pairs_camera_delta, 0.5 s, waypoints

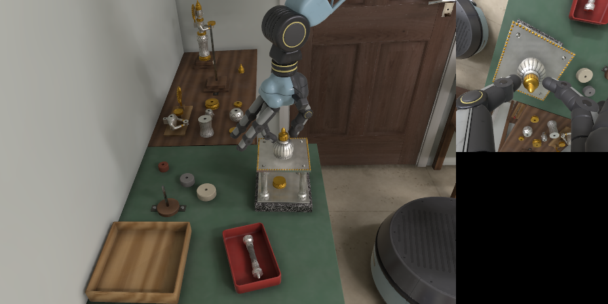R 144 -51 989, 7 78 62, -95 24 -19, 34, tips 0 -30 176, 30 125 157, 0 27 178, -30 122 159. Camera 808, -8 -78 -62

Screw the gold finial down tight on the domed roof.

position x=+1 y=+0 z=+1 rotation rx=+1.9 ry=+20.8 rz=+16.0 grip=-27 thumb thumb_x=+0 thumb_y=+15 thumb_z=-4 index index_x=+0 index_y=-7 index_z=+6 middle middle_x=+0 middle_y=-21 middle_z=-7 ring ring_x=+0 ring_y=-2 ring_z=+2
